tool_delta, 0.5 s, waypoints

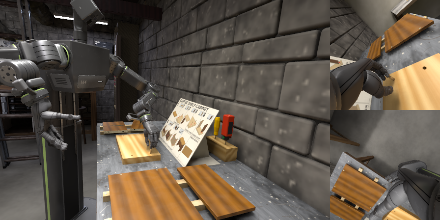R -264 176 501, 89 42 17, -41 91 -8, 81, tips 13 -10 103, 18 89 104, 3 90 105, -11 90 102, -24 88 86. L -55 339 847, 4 100 -4, -64 5 77, 22, tips 13 -22 104, 20 -56 105, 5 -57 105, -8 -34 55, -18 -33 50. Base. Camera 406, 1 19 98, 100 -5 0

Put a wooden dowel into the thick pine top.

R500500500500500500500 L501501517500500500501t500500500i500499500m500500500r500500500l500500500
